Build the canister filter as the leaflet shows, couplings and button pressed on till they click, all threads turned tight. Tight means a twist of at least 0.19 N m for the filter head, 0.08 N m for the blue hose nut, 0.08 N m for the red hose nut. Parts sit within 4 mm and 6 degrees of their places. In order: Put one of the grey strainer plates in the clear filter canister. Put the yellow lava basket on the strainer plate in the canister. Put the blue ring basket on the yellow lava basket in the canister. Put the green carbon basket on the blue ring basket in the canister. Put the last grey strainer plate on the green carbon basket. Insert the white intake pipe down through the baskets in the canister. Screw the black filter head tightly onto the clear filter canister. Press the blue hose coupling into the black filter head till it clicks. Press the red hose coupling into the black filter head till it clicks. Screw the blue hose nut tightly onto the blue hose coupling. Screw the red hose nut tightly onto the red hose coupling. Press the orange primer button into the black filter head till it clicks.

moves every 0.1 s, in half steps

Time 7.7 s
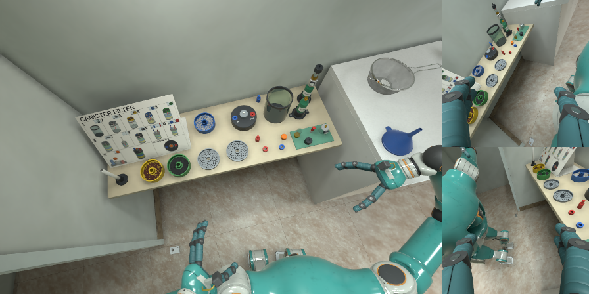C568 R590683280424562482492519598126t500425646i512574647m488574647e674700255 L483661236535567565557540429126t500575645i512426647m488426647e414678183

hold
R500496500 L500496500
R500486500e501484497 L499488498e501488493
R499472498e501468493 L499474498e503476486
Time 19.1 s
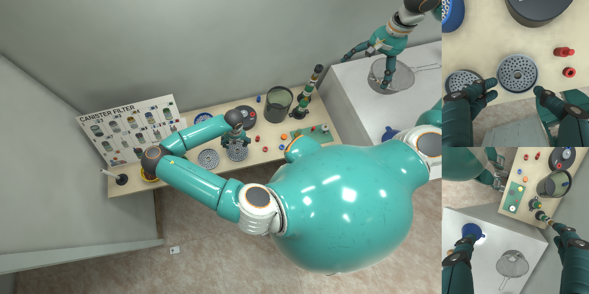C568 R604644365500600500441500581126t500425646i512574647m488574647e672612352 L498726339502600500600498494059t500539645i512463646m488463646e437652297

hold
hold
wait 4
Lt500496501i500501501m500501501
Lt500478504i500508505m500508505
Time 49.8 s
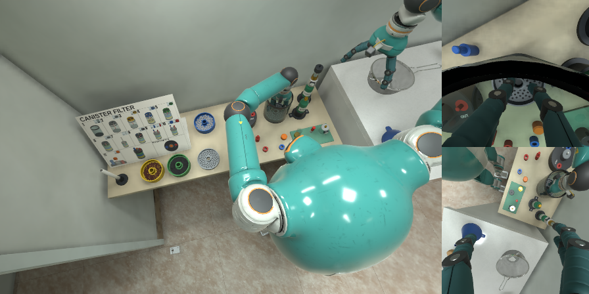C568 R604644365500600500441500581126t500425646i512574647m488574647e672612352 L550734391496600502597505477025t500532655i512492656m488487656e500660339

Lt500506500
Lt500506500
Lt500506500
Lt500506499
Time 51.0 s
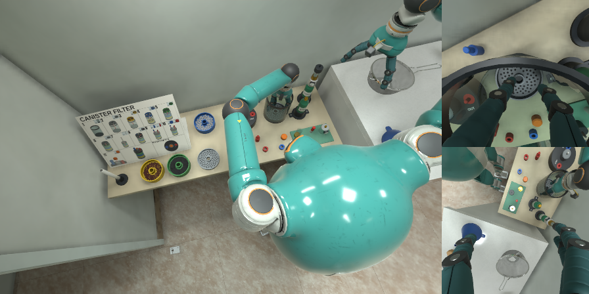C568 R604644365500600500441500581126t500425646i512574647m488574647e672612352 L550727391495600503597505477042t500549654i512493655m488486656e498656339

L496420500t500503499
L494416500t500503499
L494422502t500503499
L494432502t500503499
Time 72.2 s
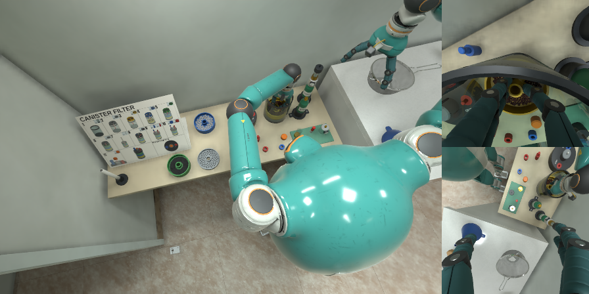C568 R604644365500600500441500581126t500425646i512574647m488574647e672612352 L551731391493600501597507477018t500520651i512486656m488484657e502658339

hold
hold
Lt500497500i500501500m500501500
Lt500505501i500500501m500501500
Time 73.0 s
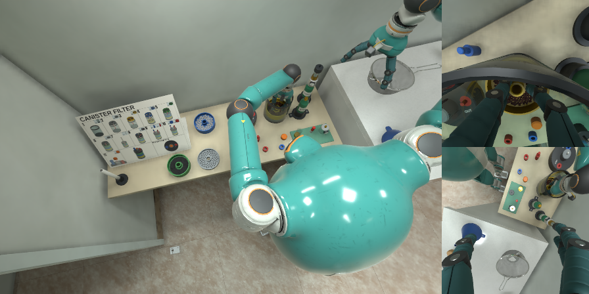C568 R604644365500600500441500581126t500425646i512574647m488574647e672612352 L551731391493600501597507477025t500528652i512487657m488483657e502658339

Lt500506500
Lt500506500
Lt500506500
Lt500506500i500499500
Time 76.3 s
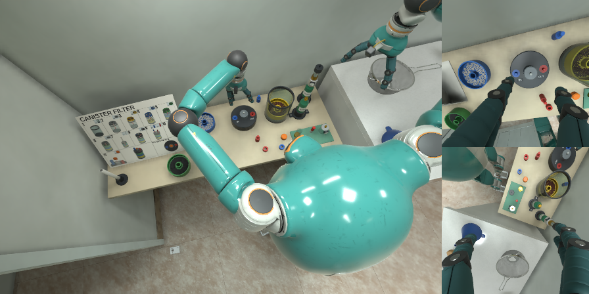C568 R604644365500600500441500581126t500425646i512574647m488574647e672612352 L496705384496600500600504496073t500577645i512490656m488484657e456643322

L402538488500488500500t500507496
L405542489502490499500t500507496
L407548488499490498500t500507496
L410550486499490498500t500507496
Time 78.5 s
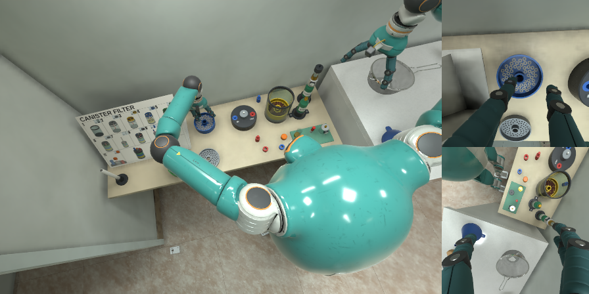C568 R604644365500600500441500581126t500425646i512574647m488574647e672612352 L456725378497600500599503512037t500546656i512495655m488488656e442652306

Lt500400482i500499500
Li500499500
Li500502499m500501500
Lt500476485i500507498
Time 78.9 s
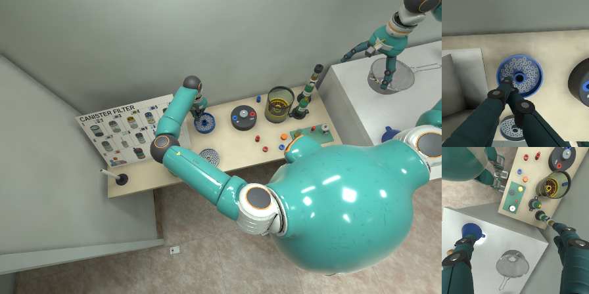C568 R604644365500600500441500581126t500425646i512574647m488574647e672612352 L456725378497600500599503512000t500488648i512488656m488484657e442652306

Li500502500m500505499
Lt500491495i500507499
Lt500505502
Lt500506502i500508498
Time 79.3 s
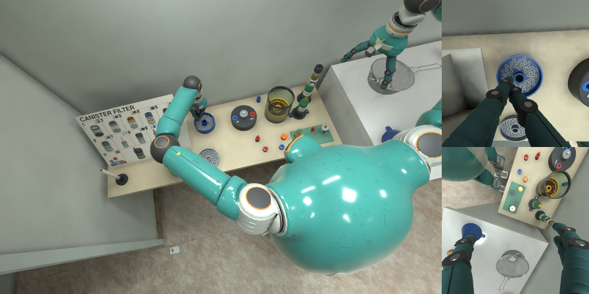C568 R604644365500600500441500581126t500425646i512574647m488574647e672612352 L456725378497600500599503512000t500493650i512490656m488486656e442652306

Lt500506502i500507498
Lt500506502
Lt500507502
Lt500507502
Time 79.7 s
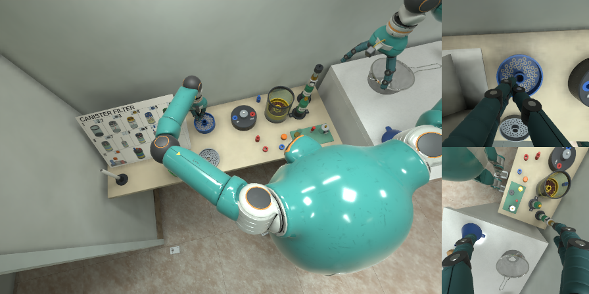C568 R604644365500600500441500581126t500425646i512574647m488574647e672612352 L456725378497600500599503512000t500497651i512494655m488489656e442652306

Lt500508502
Lt500508502
Lt500508502
Lt500508502
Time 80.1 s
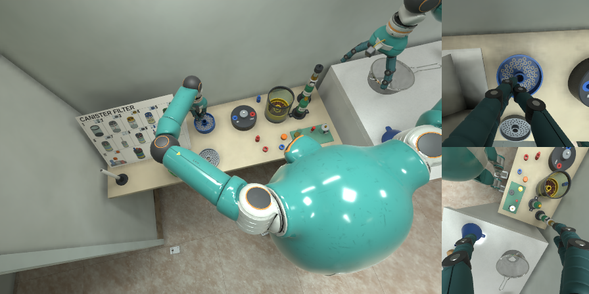C568 R604644365500600500441500581126t500425646i512574647m488574647e672612352 L456725378497600500599503512000t500500652i512496654m488489656e442652306

Lt500508502
Lt500508502
L500502500t500508502
L498508501t500508502
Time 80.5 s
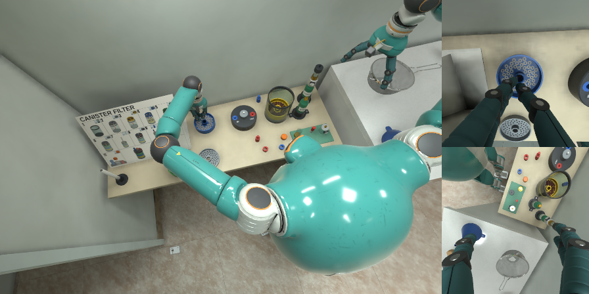C568 R604644365500600500441500581126t500425646i512574647m488574647e672612352 L456725378497600500599503512001t500510654i512496654m488489656e442652306

L496514501t500508502
L494516500t500508501
L494516500t500508501
L496516500t500508501
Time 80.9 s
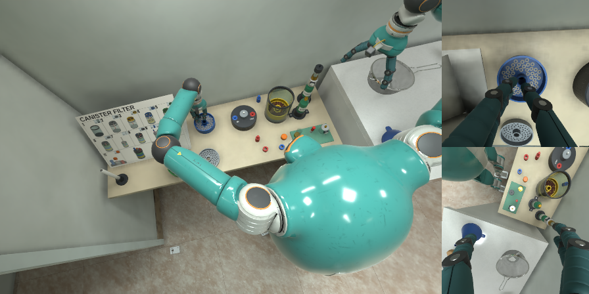C568 R604644365500600500441500581126t500425646i512574647m488574647e672612352 L455729378497600500599503512010t500520656i512496654m488489656e443653306

L496516500t500508501
Lt500508500
Lt500508500
Lt500507500
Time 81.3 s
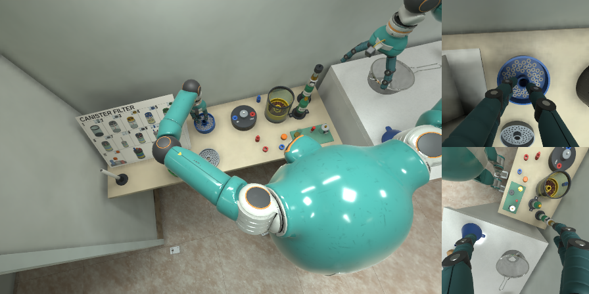C568 R604644365500600500441500581126t500425646i512574647m488574647e672612352 L454730378497600500599503512020t500529657i512496654m488489656e443654306

Lt500508500
Lt500506500
L500504500t500506500
L500508500t500506500
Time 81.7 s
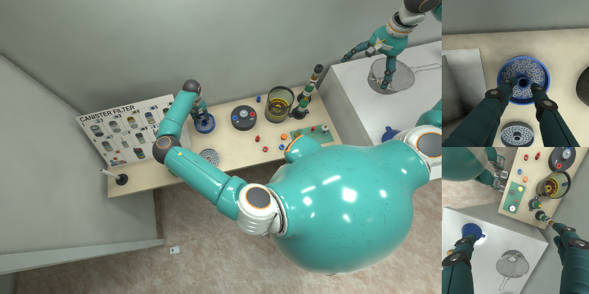C568 R604644365500600500441500581126t500425646i512574647m488574647e672612352 L454731378497600500599503512028t500537657i512496654m488489656e443655306

L500510500
L500508500t500504500
L500518500t500505499
L500528500t500505499
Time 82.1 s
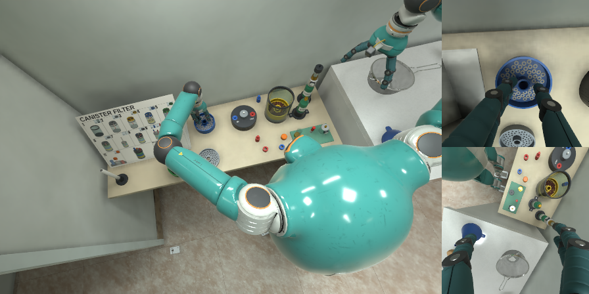C568 R604644365500600500441500581126t500425646i512574647m488574647e672612352 L454734378497600500599503512033t500542656i512496654m488489656e443656306

L500528500t500506499
L498520501t500506499
L500512500t500506499
Lt500506499
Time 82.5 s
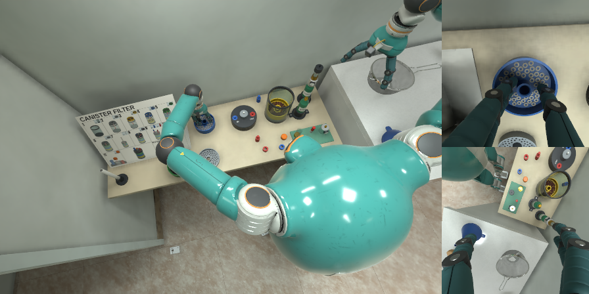C568 R604644365500600500441500581126t500425646i512574647m488574647e672612352 L454738378497600500599503512040t500549655i512496654m488489656e444658307

Lt500506499
Lt500506499
Lt500501500
Lt500501500
Lt500503499
Lt500503499
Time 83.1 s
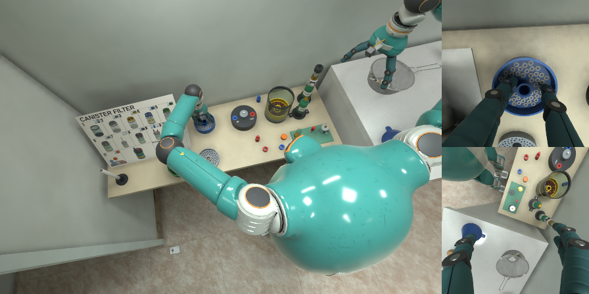C568 R604644365500600500441500581126t500425646i512574647m488574647e672612352 L454738378497600500599503512045t500555654i512496654m488489656e444658307

Lt500494501
hold
Lt500493501
Lt500493501
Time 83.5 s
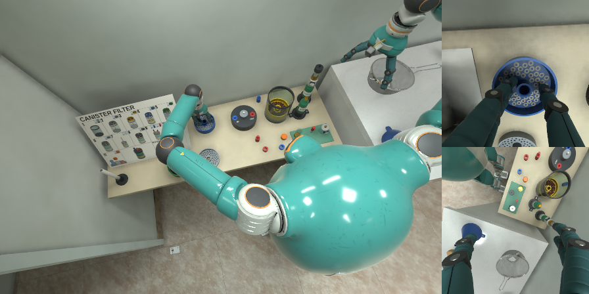C568 R604644365500600500441500581126t500425646i512574647m488574647e672612352 L454738378497600500599503512040t500550655i512496654m488489656e444658307

Lt500493501
Lt500493501
Lt500492501
Lt500492500
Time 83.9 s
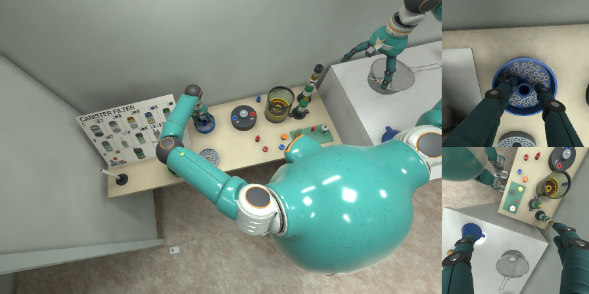C568 R604644365500600500441500581126t500425646i512574647m488574647e672612352 L454738378497600500599503512033t500543656i512496654m488489656e444658307

Lt500492500
Lt500489500
Lt500489500
Lt500489499
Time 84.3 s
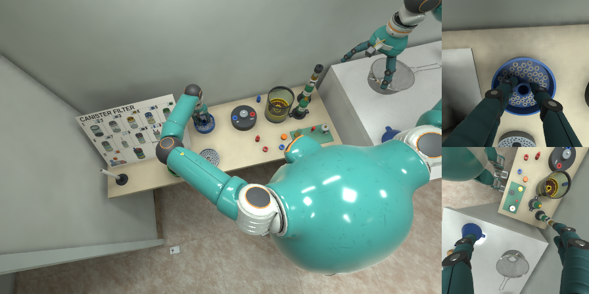C568 R604644365500600500441500581126t500425646i512574647m488574647e672612352 L454738378498600500599502512024t500534656i512496654m488489656e444658307

Lt500489499
Lt500489499
Lt500490499
Lt500490498
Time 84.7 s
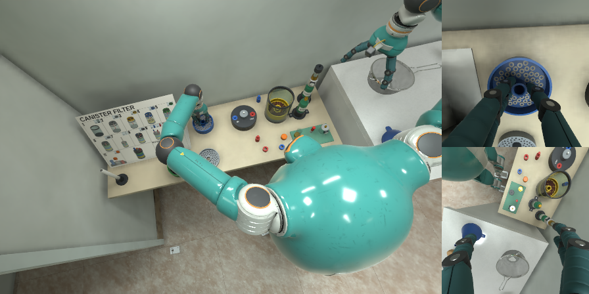C568 R604644365500600500441500581126t500425646i512574647m488574647e672612352 L454738378497600500599503512019t500527656i512492655m488489656e444658307

Li500504499
Lt500493499i500505499m500503500
Li500506498
L500496500
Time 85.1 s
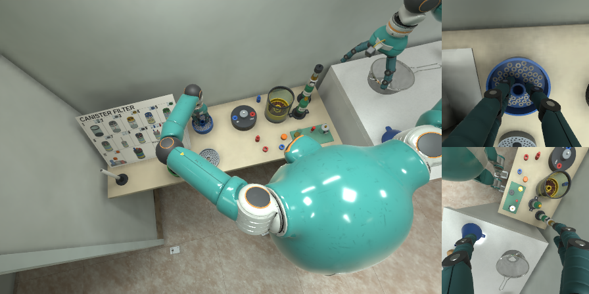C568 R604644365500600500441500581126t500425646i512574647m488574647e672612352 L454738378497600500599503512019t500525655i512491656m488487657e444658307

L502488499
L507470501
L519454503502502499500
L541442505502506499500
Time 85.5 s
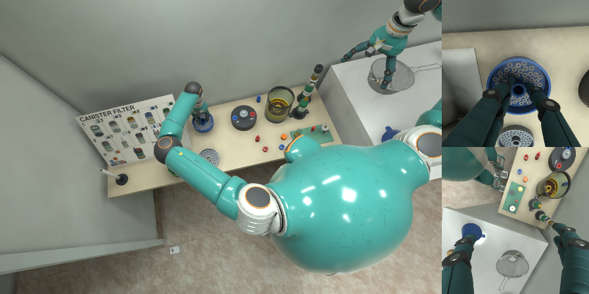C568 R604644365500600500441500581126t500425646i512574647m488574647e672612352 L456732378497600500599503512018t500525655i512492655m488488656e443655307

L562436505500510500500
L578434507498510501500
L583432508498510501500
L585432507500512500500
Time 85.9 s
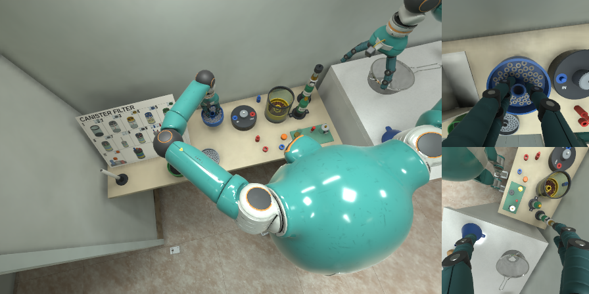C568 R604644365500600500441500581126t500425646i512574647m488574647e672612352 L471718380497600500600503504018t500525655i512492655m488488656e446649310

L585434507500512500500
L587438508501512502500
L591442511501512502500
L594450509500512500500
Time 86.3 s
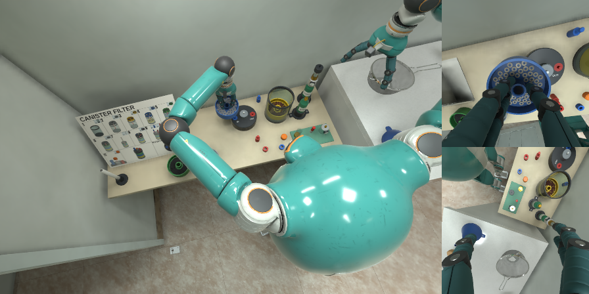C568 R604644365500600500441500581126t500425646i512574647m488574647e672612352 L490704382496600502600504495018t500525655i512492655m488488656e452643318

L596456509500512500500
L599460510500512500500
L601464511500510500500e563476544
L603470510500510500500e567478544
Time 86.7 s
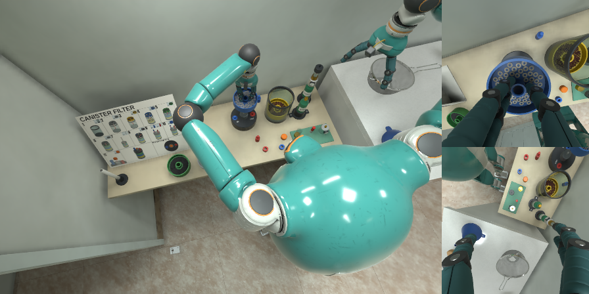C568 R604644365500600500441500581126t500425646i512574647m488574647e672612352 L512696384496600502599504487018t500525655i512492655m488488656e464639327

L605476509500512500500
L599482510500512500500
L590482509501510502500
L571488506500508500500
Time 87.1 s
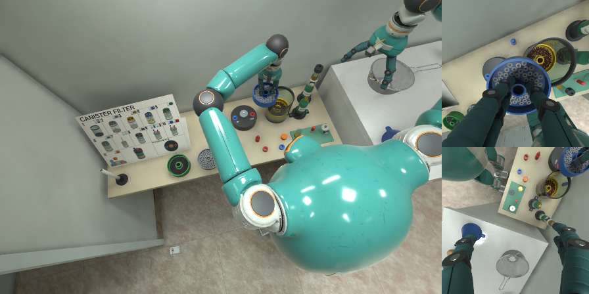C568 R604644365500600500441500581126t500425646i512574647m488574647e672613352 L534691386495600502597505478018t500525655i512492655m488488656e480636335

L552492505502506499500
L527496504
hold
L500500500
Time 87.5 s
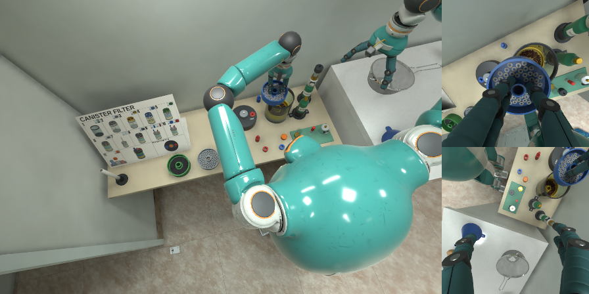C568 R604644365500600500441500581126t500425646i512574647m488574647e672613352 L541690387496600503597505476018t500525655i512492655m488488656e486635337

hold
hold
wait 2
L517504506496500501500t500493499
L536510514494500500500t500492499
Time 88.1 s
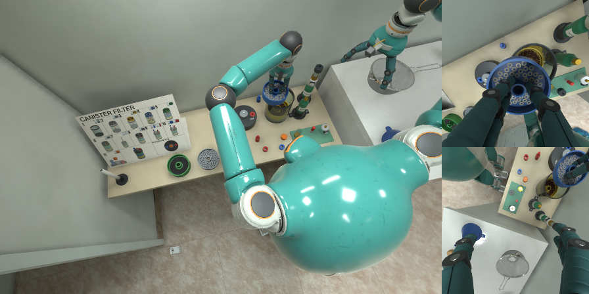C568 R604644365500600500441500581126t500425646i512574647m488574647e672613352 L543691388495600501597505476018t500525655i512492655m488488656e488635338

L544512519t500491499
L540514518496500500500
L529518514
L518522508
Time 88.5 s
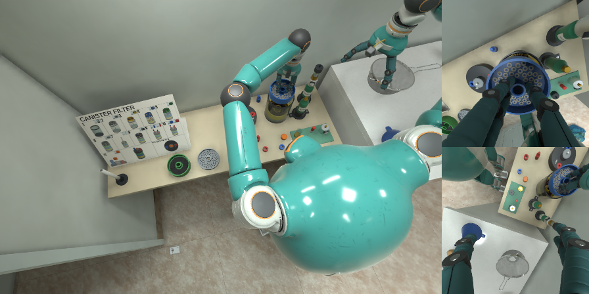C568 R604644365500600500441500581126t500425646i512574647m488574647e672613352 L551695391495600498597504476018t500525655i512492655m488488657e499637340

L508526503
L503528501
L500532500
L500534500
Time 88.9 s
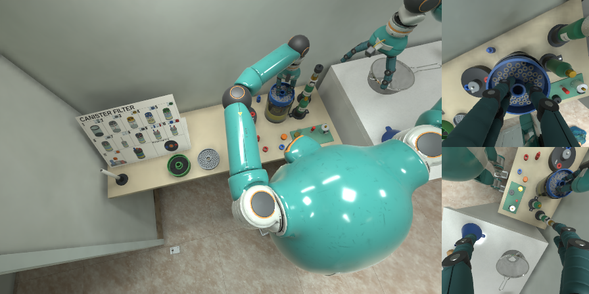C568 R604644365500600500441500581126t500425646i512574647m488574647e672613352 L551701391496600498597504476018t500525655i512492655m488488657e500641341

L500544500
L498556501
L500562500
L500560500
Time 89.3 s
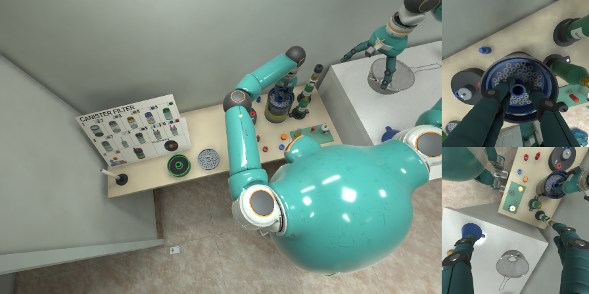C568 R604644365500600500441500581126t500425646i512574647m488574647e672613352 L551713391496600498597504476018t500524655i512492655m488487657e500647341

L500550500
L498538501
L501526502
L500520500
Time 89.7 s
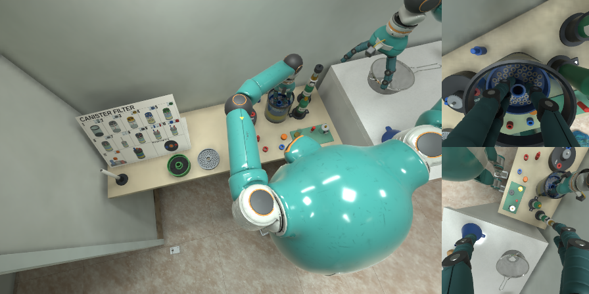C568 R604644365500600500441500581126t500425646i512574647m488574647e672613352 L551721391496600498597504476018t500524655i512492655m488487657e501652340

L500510500
hold
hold
hold
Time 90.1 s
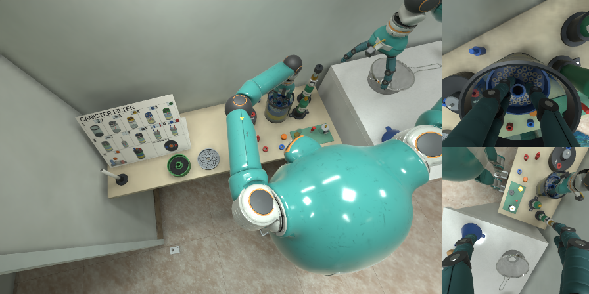C568 R604644365500600500441500581126t500425646i512574647m488574647e672613352 L551722391496600498597504476018t500524655i512492655m488487657e501653340

hold
Lt500506500i500501500m500499500
Li500501500m499500500
Lt500506500
L500500500t500506500
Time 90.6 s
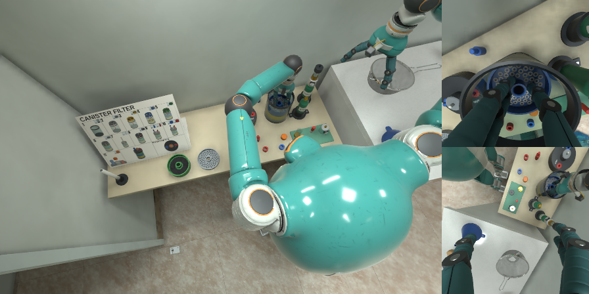C568 R604644365500600500441500581126t500425646i512574647m488574647e672613352 L551722392496600499597504476023t500530655i512492655m488488657e501653340

Lt500506500
Lt500506500
Lt500506500
Lt500506500
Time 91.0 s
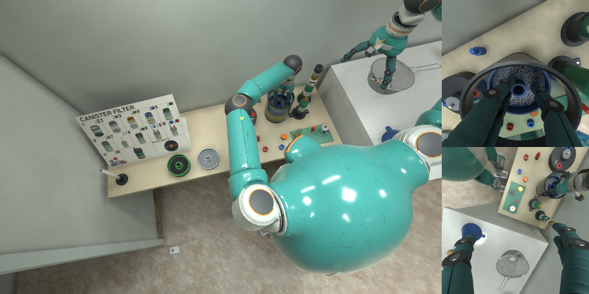C568 R604644365500600500441500581126t500425646i512574647m488574647e672613352 L551722392496600499597504476030t500536656i512492655m488487657e501653340

hold
hold
L500476500t500503500
L500450500t500503500
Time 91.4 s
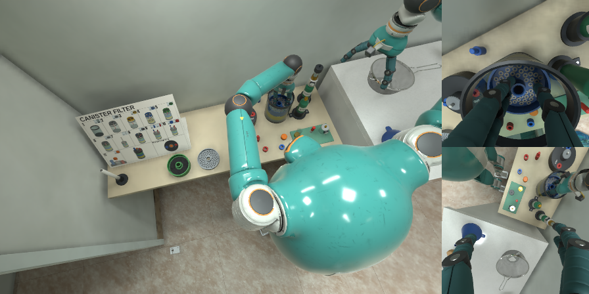C568 R604644365500600500441500581126t500425646i512574647m488574647e672613352 L551720391496600498597504476034t500541656i512492655m488487657e501652340

L494428500t500503500
L490422502t500503500
L490430502t500503500
L492450501t500503500
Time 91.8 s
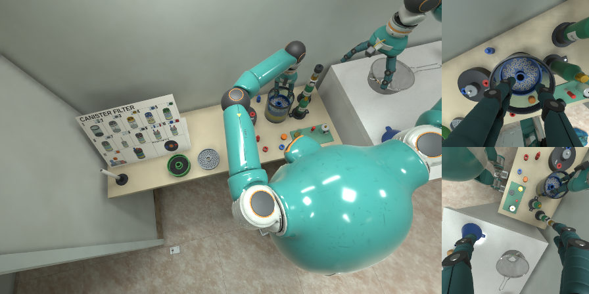C568 R604644365500600500441500581126t500425646i512574647m488574647e672613352 L550705392496600499597504476038t500545656i512493655m488488657e498643340

L494474502t500503499
Lt500503499
Lt500503499
Lt500503499
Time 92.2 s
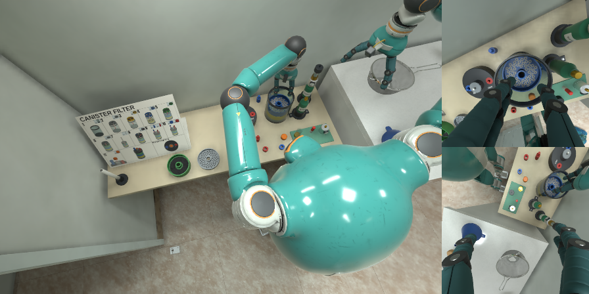C568 R604644365500600500441500581126t500425646i512574647m488574647e672613352 L549702392496600499597504476041t500548655i512493655m488488657e498641340

Lt500503499m500499500
Lt500506499i500490502m500490501
Lt500513497i500468502m500476501
Lt500518494i500448496m500449495
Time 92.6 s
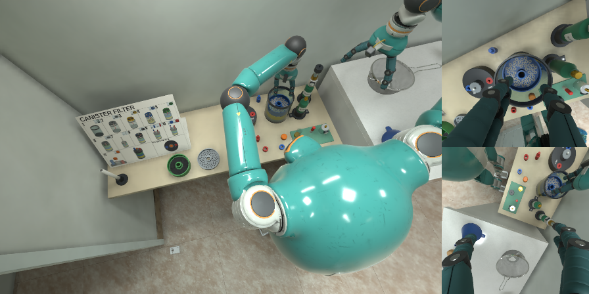C568 R604644365500600500441500581126t500425646i512574647m488574647e672613352 L549702392496600499597504476055t500555653i512483657m488483657e498641340

Li500449493m500447492
Lt500514494i500459489m500460491
Lt500510496m500477493
Lm500491495
